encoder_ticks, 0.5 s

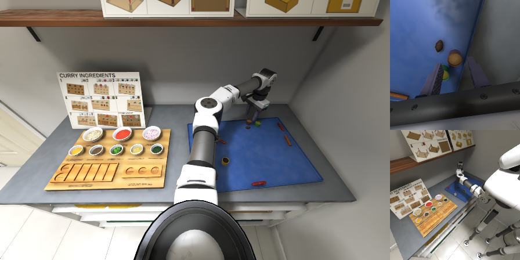R joints 1 90 90 53 90 91 5, 835 -314 68, -1 1 -100, 86 51 0, 45. Torso joints 667. Base. Head 0 48. Camera 249 0 597, 67 0 -74, 0 -100 0
2062,3074,3068,2655,3074,3084,2105,45,667,0,0,2048,2048,2594

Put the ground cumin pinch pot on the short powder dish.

2071,3041,3086,2642,3089,3049,2108,45,667,0,0,2048,2047,2593
